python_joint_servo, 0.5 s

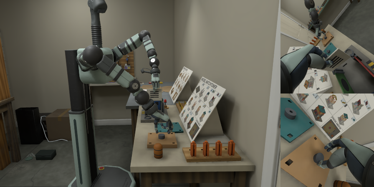R joints 114 61 28 97 14 8 -66, 521 -373 857, 0 1 -100, 99 14 0, 44, tips 13 11 105, 20 67 106, 5 67 105, -8 33 56. L joints 125 18 45 113 12 -8 -69, 431 -18 982, 0 0 -100, -24 97 0, 0, tips 13 -33 105, 14 -47 106, 5 -37 59, -8 -34 53. Torso joints 765. Base. Camera 627 -1350 1267, -21 95 -22, 98 21 -4
right.servo_j([1.994, 1.062, 0.481, 1.692, 0.248, 0.139, -1.155])
right.gripper.move(0.044)
right.move_thumb(0.013, 0.011, 0.105)
right.move_index(0.020, 0.067, 0.106)
right.move_middle(0.005, 0.067, 0.105)
right.move_ring(-0.008, 0.033, 0.056)
left.servo_j([2.181, 0.321, 0.783, 1.971, 0.204, -0.141, -1.209])
left.gripper.move(0.000)
left.move_thumb(0.013, -0.033, 0.105)
left.move_index(0.014, -0.047, 0.106)
left.move_middle(0.005, -0.037, 0.059)
left.move_ring(-0.008, -0.034, 0.053)
torso.move(0.765)
base.move(0.000, 0.000, 0.000)

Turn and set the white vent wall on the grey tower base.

right.move_middle(0.005, 0.068, 0.105)
left.servo_j([2.154, 0.347, 0.778, 1.999, 0.174, -0.074, -1.211])
left.gripper.move(0.001)
left.move_thumb(0.013, -0.037, 0.104)
left.move_index(0.014, -0.043, 0.105)
